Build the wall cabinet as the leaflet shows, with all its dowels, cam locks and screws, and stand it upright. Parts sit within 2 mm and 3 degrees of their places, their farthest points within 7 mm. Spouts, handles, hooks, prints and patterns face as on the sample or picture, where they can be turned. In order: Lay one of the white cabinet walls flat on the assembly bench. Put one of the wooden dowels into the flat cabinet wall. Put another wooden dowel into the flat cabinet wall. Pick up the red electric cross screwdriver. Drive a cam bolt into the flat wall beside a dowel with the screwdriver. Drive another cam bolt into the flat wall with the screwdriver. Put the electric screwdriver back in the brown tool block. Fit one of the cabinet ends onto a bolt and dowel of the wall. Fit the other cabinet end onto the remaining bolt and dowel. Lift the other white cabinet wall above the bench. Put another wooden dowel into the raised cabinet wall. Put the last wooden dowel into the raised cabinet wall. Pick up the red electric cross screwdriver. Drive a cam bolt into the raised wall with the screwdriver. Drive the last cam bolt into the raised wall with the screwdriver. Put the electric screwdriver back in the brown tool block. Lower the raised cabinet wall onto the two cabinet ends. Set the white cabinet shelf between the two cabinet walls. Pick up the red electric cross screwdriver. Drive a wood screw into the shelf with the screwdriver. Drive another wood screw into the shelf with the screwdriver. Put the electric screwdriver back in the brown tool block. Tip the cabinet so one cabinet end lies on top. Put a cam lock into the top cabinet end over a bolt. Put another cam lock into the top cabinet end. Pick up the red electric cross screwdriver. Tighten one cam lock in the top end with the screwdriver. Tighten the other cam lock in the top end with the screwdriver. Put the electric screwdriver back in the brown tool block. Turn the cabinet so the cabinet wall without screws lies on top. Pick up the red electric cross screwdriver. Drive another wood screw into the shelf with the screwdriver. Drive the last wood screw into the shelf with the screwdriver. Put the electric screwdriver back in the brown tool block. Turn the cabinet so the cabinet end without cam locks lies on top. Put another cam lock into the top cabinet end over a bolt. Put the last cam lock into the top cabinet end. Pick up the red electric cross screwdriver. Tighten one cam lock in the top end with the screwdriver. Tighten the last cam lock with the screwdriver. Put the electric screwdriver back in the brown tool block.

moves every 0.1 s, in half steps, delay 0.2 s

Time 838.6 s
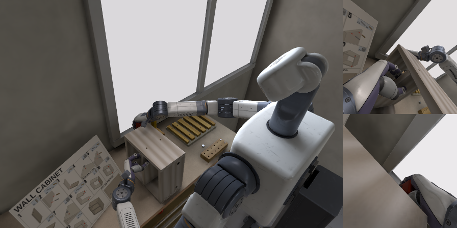C539 R469719477497600504415496553057t515508624i521581626m504580625r488580622l473584609e574669470 L479710421571517568569500427023t515472625i523434626m506435625r490460566l479461560e496695297

Ri500494500m500495500r500495500l499494500
Ri500493500m500495500r500495500
Ri500493500m500495500r500494500l500494500
Ri500496500m499500500r500494500l500494500
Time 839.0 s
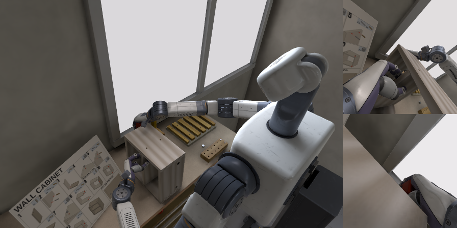C539 R469719477497600504415496553050t514508624i521574626m504574625r488574622l472577609e574669470 L479710421571517568569500427023t515472625i523434626m506435625r490460566l479461560e496695297

Rt501516499i500492498m500497499r500495500l500493500
Rt502530496i500486496m500493498
Rt503537491i499480493m500489496
Rt502528493i499478493m500488496
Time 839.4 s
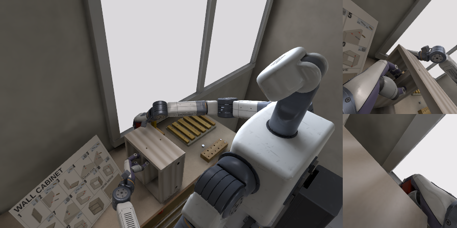C539 R469719477497600504415495553041t515516624i521571626m504572625r488567622l472570609e574669470 L479710421571517568569500427023t515472625i523434626m506435625r490460566l479461560e496695297

Rt503531491i499473492m501483495r500494500l500494500
Rt503531490
Rt503532490i499473491
Rr500499500
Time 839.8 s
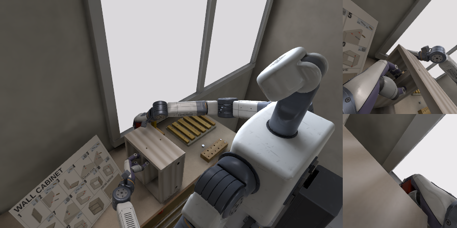C539 R469719477497600504415495553036t515519624i521570626m504571625r487564622l472566609e574669470 L479710421571517568569500427023t515472625i523434626m506435625r490460566l479461560e496695297

hold
hold
R502490499 Lt500495500i500506500m500504500
R502478499
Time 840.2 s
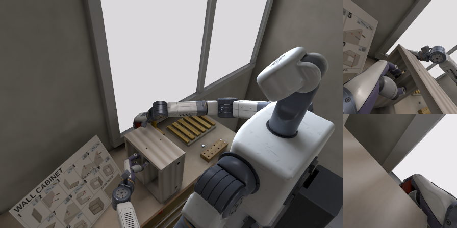C539 R469719477496600504415495553036t515519624i521570626m505571626r487562622l472563609e574669470 L479710421571517568569500427023t515472625i523434626m506435625r490460566l479461560e496695297

R499464498 Lt500495500i500506500m500504500
R499456498e497476513 Lt500500499i500506499m500505500
R502452499 Lt500500499i500506499
R500450500 L500500500i500501499m500505500
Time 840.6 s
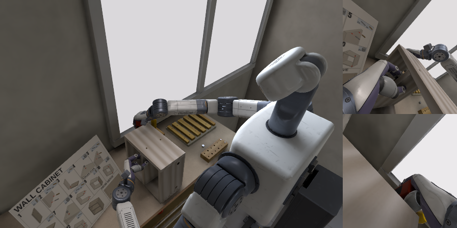C539 R469716477497600504416495553036t515519624i521569626m505570626r487562622l472563609e574668471 L479710421572517568569500427015t515469625i524440626m506439625r490460566l479461560e496695297

R500448500 Lt501494499i499502499m500501499
R502444499499498498500 Lt502483495i499506497m499505497r500500498l500500498
R516440500499492498500 Lt503474491i498511496m499509495r500500497
R534440503499484498500t501533490m500484494 Lt503473489i498513495m499511494l501500497
